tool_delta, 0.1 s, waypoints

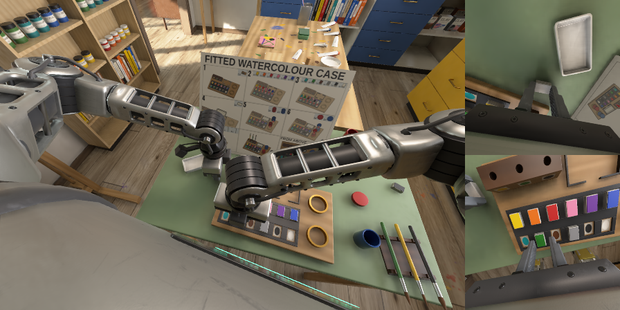R 21 453 120, 0 100 0, 96 0 -28, 27. L -49 491 265, 0 100 0, 9 0 100, 29. Base. Head 20 56. Camera 509, 0 83 56, 100 0 0

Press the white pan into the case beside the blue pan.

R521540484500500501500 L500500497500500501471 B500500500 E499500
